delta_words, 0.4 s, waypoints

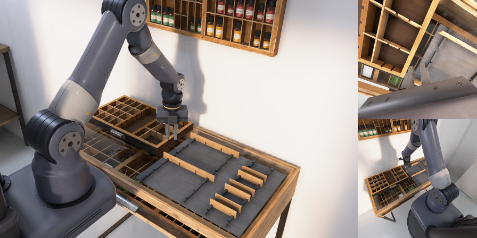R -9 717 1083, 0 100 0, 100 0 9, 17. Base. Camera 780, 1 51 86, 100 -3 0

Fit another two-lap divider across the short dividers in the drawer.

R right 37 near 71 ccw 25 B500500500
